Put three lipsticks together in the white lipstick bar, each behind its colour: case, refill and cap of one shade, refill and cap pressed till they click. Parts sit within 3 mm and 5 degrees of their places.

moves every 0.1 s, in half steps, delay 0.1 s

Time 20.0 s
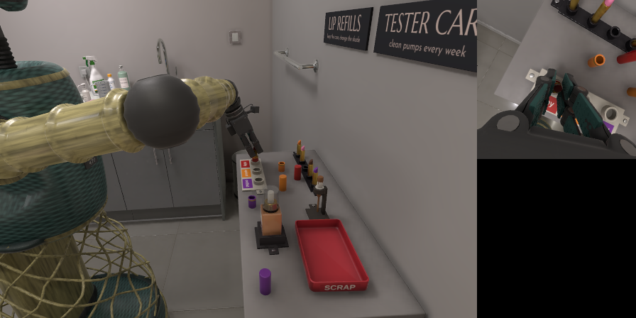C526 R509600479539592509522500403013e470529356

R502508502
R502498500498500502500e500500500
R500490500
R500488500
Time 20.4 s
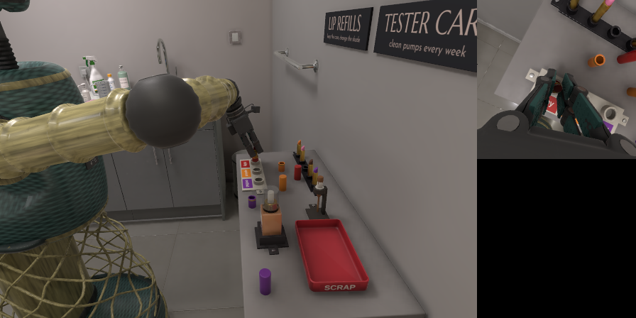C526 R509600479538592509522500403013e470528356

hold
R500498500
hold
hold
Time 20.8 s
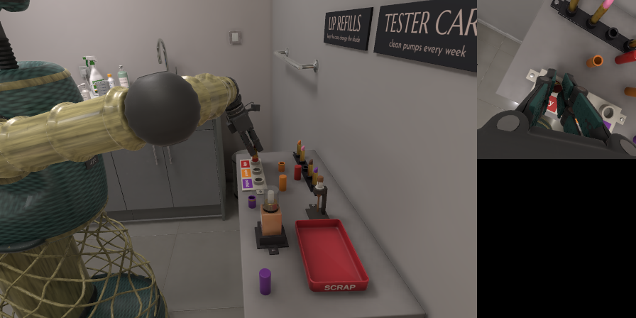C526 R509599479538592509522500403013e470528356

R500492500
R500484502
R500476502
R498474500e497492497
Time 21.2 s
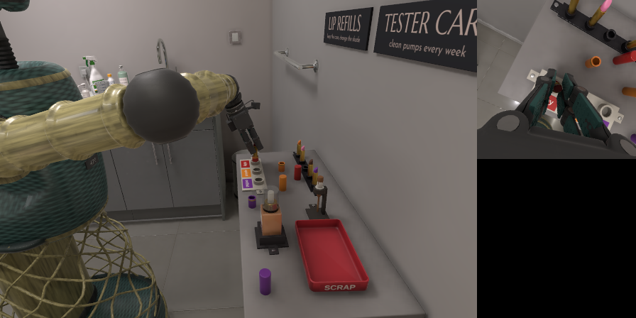C526 R509596479538592509522500403013e469526356

R498478500
R500488500
R500492502
hold
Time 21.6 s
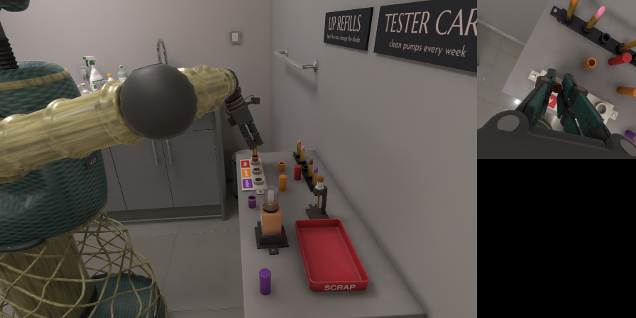C526 R509592479538592509522500403013e469525356

R500498500
hold
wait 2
R500502500
R500506500
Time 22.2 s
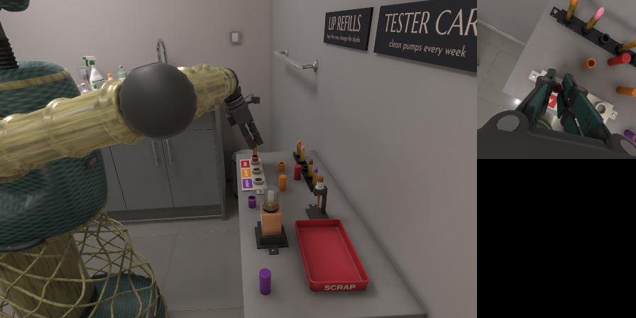C526 R509592479538592509522500403013e469524356

R498510500
R498514500
R500518500
R500522500
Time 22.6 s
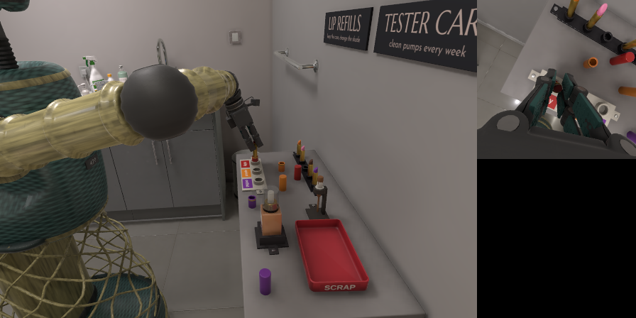C526 R509595479538592509522500403013e469525356

R500526500e504518501
R500528500e506524499
R502536500
R504540501
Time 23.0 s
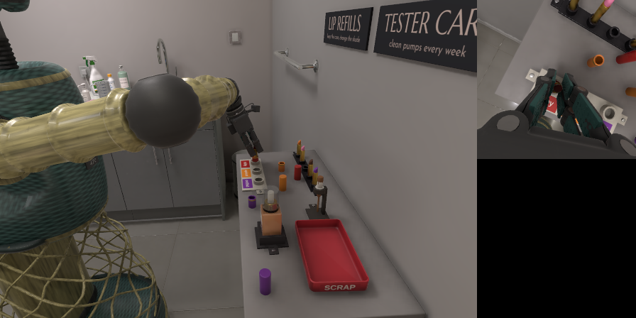C526 R509600479538592509522500403013e470529356

R504544501
R506552501e507528505
R508552500
hold
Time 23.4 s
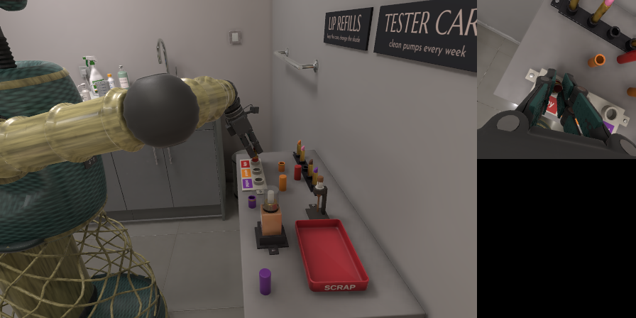C526 R509601479540591509522500403013e470529356

R504504501500500500500e500500498
R505504503
hold
hold
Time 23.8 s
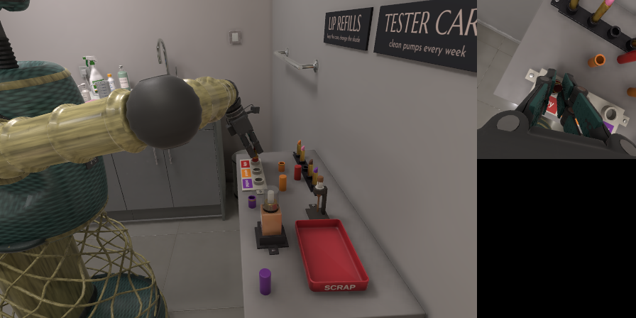C526 R509601479539592509522500403013e470529356

hold
R502504502
R502502500
R500500500
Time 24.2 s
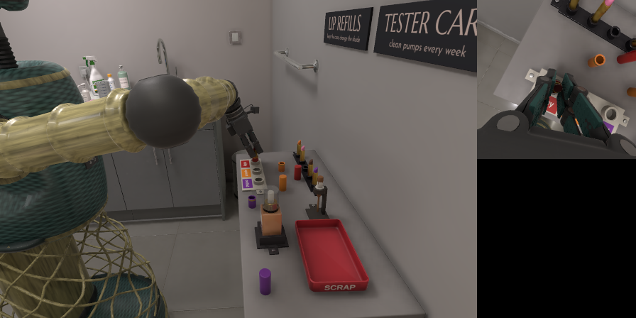C526 R509601479540591509522500403013e470529356

hold
R500496500
R500492500
R500490500
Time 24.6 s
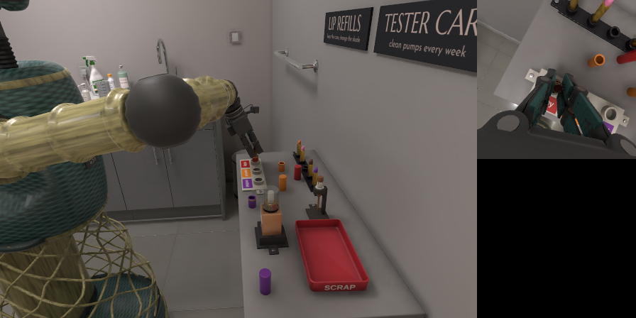C526 R509600479540591509522500403013e470528356

hold
R500496502
hold
hold
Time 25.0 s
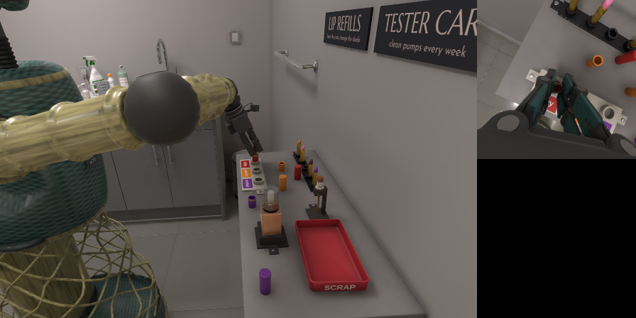C526 R509599479539591509522500403013e470527356

R500502500
R500506500
R500510500
R500508500
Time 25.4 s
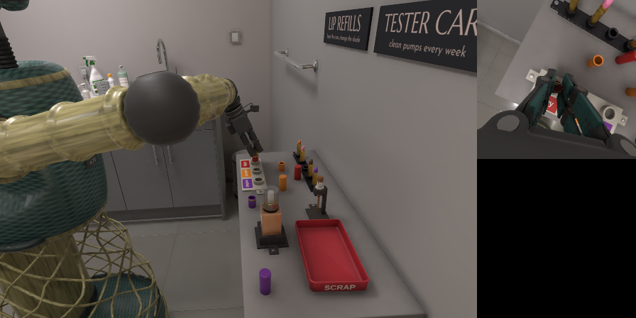C526 R509600479540591509522500403013e470528356

R500506500500500500521
hold
hold
hold
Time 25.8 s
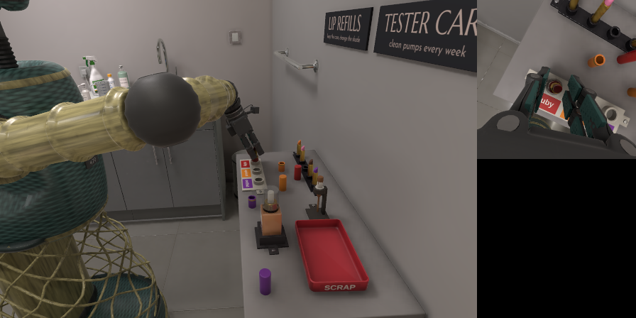C526 R509601479540591509522500403035e470528356

hold
hold
R500484500e498494500
R500464500e496486499
R505442495500504500500e492476493
